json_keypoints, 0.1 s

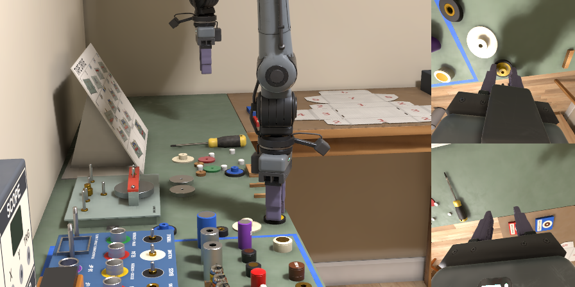R 143 -229 183, 0 0 -100, 1 -100 0, 46. L 57 510 22, 0 0 -100, -33 -94 0, 30. Base. Camera 267 1793 526, -7 -96 -27, -100 8 -2
{"right": {"points": [143.9, -229.0, 302.6, 143.1, -196.4, 182.5, 143.9, -262.2, 182.7]}, "left": {"points": [57.0, 509.6, 141.6, 48.8, 486.0, 21.6, 65.4, 533.1, 21.6]}, "base": [0.0, 0.0, 0.000]}

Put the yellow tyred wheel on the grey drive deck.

{"right": {"points": [143.8, -228.9, 302.6, 143.1, -196.3, 182.5, 143.8, -262.1, 182.7]}, "left": {"points": [56.5, 510.8, 141.6, 53.3, 501.4, 21.6, 60.0, 520.3, 21.6]}}
